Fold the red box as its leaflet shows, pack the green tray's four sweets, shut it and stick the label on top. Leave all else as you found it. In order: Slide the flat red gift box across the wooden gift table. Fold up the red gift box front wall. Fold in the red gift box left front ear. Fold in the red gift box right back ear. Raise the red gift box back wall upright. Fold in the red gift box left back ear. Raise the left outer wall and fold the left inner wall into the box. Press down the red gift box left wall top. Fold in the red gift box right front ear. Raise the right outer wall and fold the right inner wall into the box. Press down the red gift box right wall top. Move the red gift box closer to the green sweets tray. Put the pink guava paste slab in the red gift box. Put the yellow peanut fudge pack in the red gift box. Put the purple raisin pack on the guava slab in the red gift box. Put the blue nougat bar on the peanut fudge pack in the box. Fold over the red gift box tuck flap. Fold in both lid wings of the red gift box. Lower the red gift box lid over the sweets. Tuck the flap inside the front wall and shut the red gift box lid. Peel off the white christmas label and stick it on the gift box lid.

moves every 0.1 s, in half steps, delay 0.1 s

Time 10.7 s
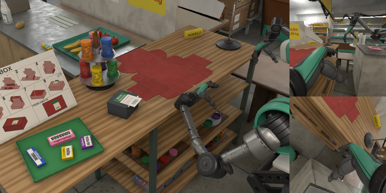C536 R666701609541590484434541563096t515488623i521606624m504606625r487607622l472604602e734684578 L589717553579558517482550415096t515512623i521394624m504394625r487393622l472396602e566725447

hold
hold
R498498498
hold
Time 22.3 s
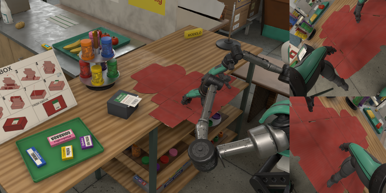C536 R593723581513599497405514526096t515478618i521612621m505611623r487614618l472610598e688705582 L563718532501600497554497416096t515522617i521389621m504388623r488387618l472395601e553698435

R435496515501464510500t500505503r500497502l500497502 L531480543525524511500t500494503i500511502m499512501r500511502l500509504
R435496515501464510500t500505503m499500500l500499501 L532482537523522510500t500492505i500509501m499512501r500511501l500508504
R435496515501462510500t500507501i500495501m500496501 L536486532523522508500t500491504i500510500m500511500r500512500l500506503
R437496515499464510500t500501500i501500500m500499500 L545496523523522508500t500489503i500505500m500505500r500505500
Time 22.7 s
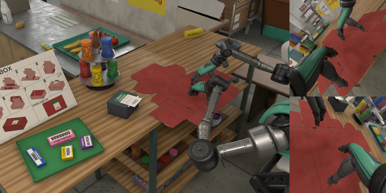C536 R579723585508600500400508500096t515484621i521606624m504607625r487608621l472605602e677703581 L569714542493599515538517409096t515516621i521404625m504404625r488402622l472406607e553700437

R443498514499468508500t500504501i501500500 L556508512523522506500t500488502i500505500m500504500r500505500
R453498511499472508500t500501501i500503499 L564522499521522504500t500488500m500502500
R461498508501478506500t500501501 L569536491519522504500t500490500e513524466
R475500507500486504500 L560544494516518502500t500494501i500506500m500503500
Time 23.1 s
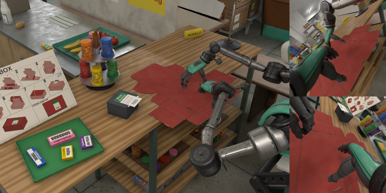C536 R566722588502600500403502475096t515488622i521605625m504606625r487607622l472604602e665699578 L581715546493594532521533408074t515501625i521411625m504411625r488410622l473411609e556705434

R488506503500492502500 L540548500514512501500t500499500i500501500m501500500
R496524502 L523554504510506499500t500496500i500501500m500501500
R500542502 L513556505506504499500t501485499i500505500m500503500
R502542500 L505536508t500500499i500498500m500499500
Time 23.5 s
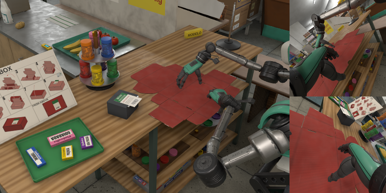C536 R562724589500600500405500467096t515488623i521606624m504606625r487607622l472604602e661698576 L590726546495590542512543410066t515495625i521414625m504413625r488411622l473411609e559711428

R502530500 L499514510m500498500
R502524500 L490504521
R502524502m501501501 L483502530t500496500i500503500m500503500r500503500l500501500
R500524502m501500502 L487486526500498500500t500489500i500510500m500510500r500508500l500507500
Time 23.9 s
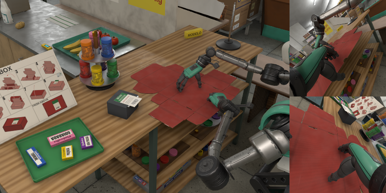C536 R562729589498600500405498468096t515488623i521606624m503606624r487607622l472604602e662701575 L590731549495590544510544411066t515494624i521412626m504412625r488411622l473411609e561714429

R500524500499500494500 L492468515t500492501i500511500m500512500r500512500l500509500
L491452509498496500500t499499500i500511500m500511500r500512500l500507499
R502524500m501501502 L489446509496492500500t499490500i500501500m500498500r500504500l500501499
L480448516494488501500t500475497i500504499m500499499e488478537
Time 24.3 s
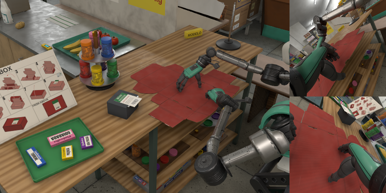C536 R562729589497600500405497468096t514487622i521606624m503605625r487607622l472604602e662701575 L589725552494590543512543411054t516493625i521424626m504424625r488423622l473421610e560713434

Rt502502501 L472452523494484499500t501461492i500510497m500502498r500498500e489476545
Rt502503501m502503501 L463460530492478499500t501461490i500513497m500506498
Rt503503501 L454470537490474497500t502467489i500516496m500512498r500501500l500502500
L446476544490470497500t501480494i500510498m500511499r500507500l500508500
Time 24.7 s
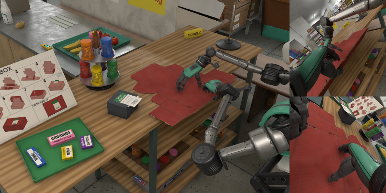C536 R562729588498600501405498468096t513487622i521606624m503605626r487607622l472604602e662701575 L584716555490592538523539411022t517467621i521434623m504426624r488423622l473420609e558709442

L441484547490468497500t498521506i500489503m500498502r500504500l500505500
Rt503504501m502503500 L439498547490470497500t496528507i500485504l500502500
L436514543489472495500t495527504
Rt502502500 L445526534492476497500t495514500i500496500
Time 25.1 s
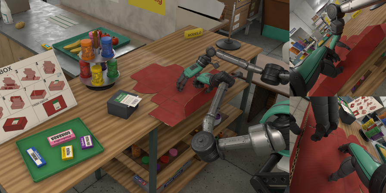C536 R562729589497600500405498468096t515490623i521606624m504609625r487607622l472604602e662701575 L573713563486595528543531415033t518478625i521431625m504429625r488427622l473426609e559706456

L459528527496482498500t495505499i500501500
Rm501498501 L475520515t495498499
L487512505t495494500
Rm501497501 L492506501500500500500t495492500
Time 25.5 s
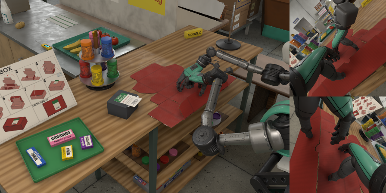C536 R562729589497600500405498468096t516490623i521606624m504609625r487607622l472604602e662701575 L565717569485597522555526421050t516492625i521427626m504427625r488427622l473425609e561706461

Rm501496501 L496502496t495490500
Rm501496502 L510488477498500496500t495489499e491492489
Rm501495502 L523478455495502490500t496488499e486490479
Rt501503501 L527482437493504487500t498490499
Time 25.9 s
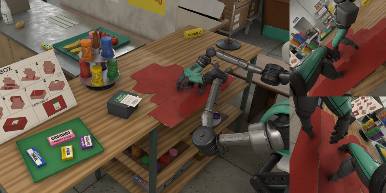C536 R562729589497600500405498468096t516489623i521606624m504609624r487607622l472604602e662701575 L566716566487597521556525421042t514485625i521428626m504427625r488427622l473425609e560705460

L524496425492504485500t499492499
Rt500500501 L512514420492506483500t500495499
Rt499502501i500499500m500497501 L493528418494510481500
Rt499512503i500494502m500494501 L465532421496510478500t502501500
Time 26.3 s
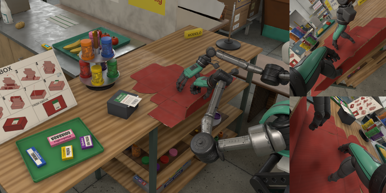C536 R562729589497600500405497468096t516489623i521606624m504608625r487607622l472604602e662701576 L571715551497599516556515418033t512475624i521428626m504427625r488427622l473425609e558707450

Rt500513503i500494502 L444532428498510478500t502503501
Rt500509502i500497501m501496501 L437528436500508480500t502504501
Rt500506501i500501500 L438522448502508482500
Rt500503501m501496501 L442508482502510486500
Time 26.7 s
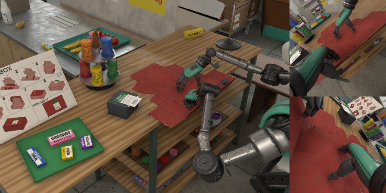C536 R562729589498600500405498468096t515490624i521601626m503608624r487607622l472604602e662701575 L562721535513598515551506414035t514477624i521428626m504427625r488427622l473425609e557707428

Rt500502501i500502500m501497502 L446496518503512490500
Rt500501500 L445488548501514494500
Rt500501500i500502499m501497501 L442484562502516496500
Ri500503499 L462488574501520494500
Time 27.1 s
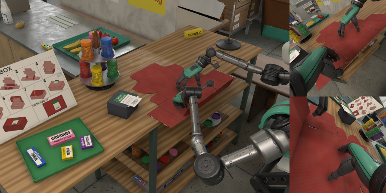C536 R562729589497600500405498468096t515490624i521602626m503608624r487607622l472604602e662701575 L551721536523596515544504410037t515479625i521428626m504427625r488427622l473425609e556706428

Rt500500501m501498501 L488492580499524494500
Rt500502501i500503499m501498501 L518488571498524496500t500497499e500484578
Rt500505502i500501500m501497502 L540484558498520498500e503482562
Rt500503501 L551486547498516500500
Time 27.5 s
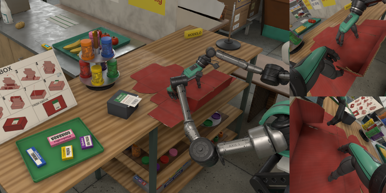C536 R562729589497600500405498468096t515489623i521603625m503608624r487607622l472604602e662701575 L548718551529595510528501404038t514481625i521428626m504427625r488427622l473425609e555704446

Rt500502501i500501500 L557492540498514500500t501497500
Rt500501500m501497501 L561500528500510500500
Ri500501499m501498501 L562506516500506500500t501498500
Rt500501500 L539508508500504498500
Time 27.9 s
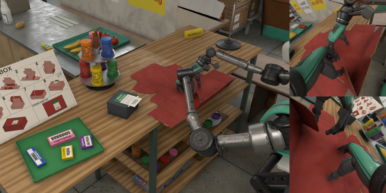C536 R562729589497600500405498468096t515489623i521603625m503608624r487607622l472604602e662701575 L561716559530595505517500401036t514478624i521428626m504427625r488427622l473425609e557702455

Rt500501500 L515504504
Ri500503499 Lt501500500
hold
Rt500500501
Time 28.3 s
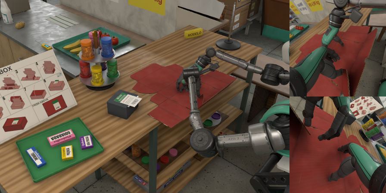C536 R562729589497600500405498468096t515488623i521602625m503608624r487607622l472604602e662701575 L566716560531595505515500401035t515477624i521428626m504427625r488427622l473425609e558704456

Lt501501500
hold
hold
Lt501501500
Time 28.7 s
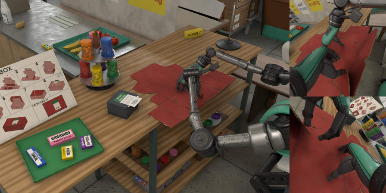C536 R562729589497600500405498468096t515489623i521603625m503608624r487607622l472604602e662701575 L566716560531595505515500401035t515478624i521428626m504427625r488427622l473425609e558704456

hold
L496504502t501501500
hold
L496504504
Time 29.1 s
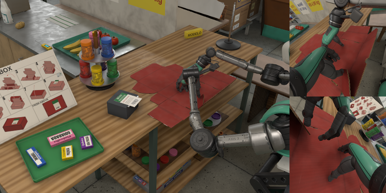C536 R562729589497600500405498468096t515489623i521603625m503608624r487607622l472604602e662701575 L566717560531595505515500401036t516479624i521428626m504427625r488427622l473425609e558704456

hold
L498502502
hold
Lt500501501
hold
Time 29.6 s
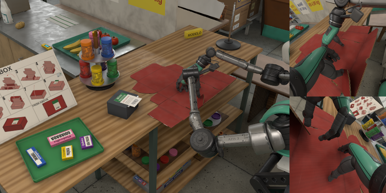C536 R562729589497600500405498468096t515489623i521603625m503608624r487607622l472604602e662701575 L566717560531595505515500401036t516479624i521428626m504427625r488427622l473425609e558704456

L488494497502502502500
L471480489505506508500
L461462478507510513500
L462446468508516517500
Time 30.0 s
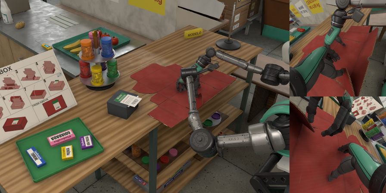C536 R562729589497600500405498468096t515489623i521603625m503608624r487607622l472604602e662701575 L562714558527596506512503401037t515480625i521428626m504427625r488427622l473425609e557703455

L474440463508522517500t500499499
L490446463508522517500
L499462474507516513500
L501484488503508506500
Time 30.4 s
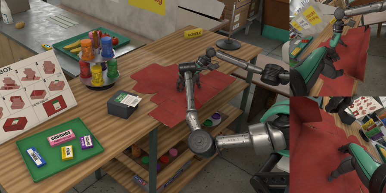C536 R562729589497600500405498468096t515489623i521603625m503608624r487607622l472604602e662701575 L558702550515598510497510401036t516479624i521428626m504427625r488427622l473425609e554698450

hold
hold
hold
R504520502 L501502506500502500500t499501500i500499500l500499500
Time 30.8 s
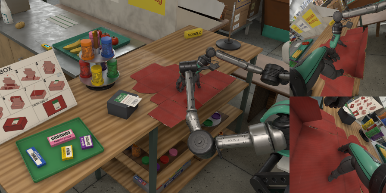C536 R562729589497600500405497468096t515489623i521603625m503608624r487607622l472604602e662701575 L558701549514598510495511401036t516479624i521428626m504427625r488427622l473425609e554698448

R504502502i500503499 L514504519504508504500t499506500i500493500m500494500r500494500l500493500
R506482503t500499500m501499501 L528508535511516509500t500512500i500488499m500488500r500488500l500490500
R507462505t500498500i500503499l500501499 L541512546515524510500t500516500i500484499m500484500r500486500l500488500
R507450507t500505501i500497501m500498500r500497500l500498501 L547514547519526512500t500518500i500483500m500483500r500483500l500487498
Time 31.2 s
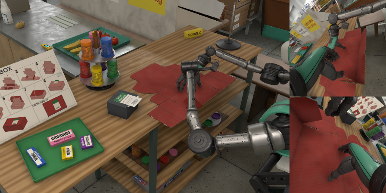C536 R563727589500600500405500468096t515489623i521605624m504607625r487607622l472604602e662700576 L562702555511598514485516402053t515487624i521419625m504418625r488418622l472416609e554699451

R509464513500500504500t500511501i500490501m500492500r500491500l500494503 L544520540517526508500t500518500i500483500m500483500r500485499l500487496
R515482525501500510500t500514501i500488501m500489500r500488500l500491504 L535528530513524505500t500514500m500486500r500485500l500489495
R523494546500500518500i500489500m500487501r500488500l500489504 L526540519506520503500t500508499i500495500r500491500l500492496
R531494567499502528500i500490499m500487500r500488500l500488502 L521546510502516502500i500497500
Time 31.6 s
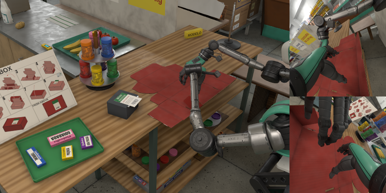C536 R565720593494600501406495468081t515500625i521594626m504598625r488596622l473592608e664698577 L570707563509597523466524409095t515509624i521399625m504398626r488398622l473401605e558703456

R536492577500502534500i500489500m500488500r500488500l499490500 L519546506500512500500
R537492579500502534500t500502498i500489500m500488500r500488500l499496499 L515542504500508500500
R536490577500502534500t500508499i500495500m500495500r500495500l499498499e547516509 L510536503e504510496
R534490575500504536500t500511500i500496500m500495500r500496500 L509532505500502500500
